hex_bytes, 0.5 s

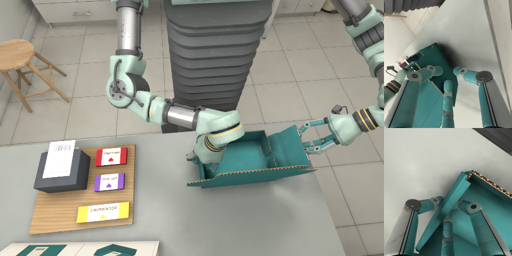R 40 672 225, -17 98 -3, 98 17 10, 3, tips 0 -17 144, 3 3 142, -6 4 140. L 352 603 260, -65 76 -8, 76 65 8, 26, tips 0 21 146, 18 -10 147, -18 -10 147. Base. Camera 697, 1 89 46, 100 -1 0

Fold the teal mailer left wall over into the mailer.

800801805800800800D2480080080080380680D8008008007F252491E8C97EE806D058008008007FD7ED7FC800800800800800800
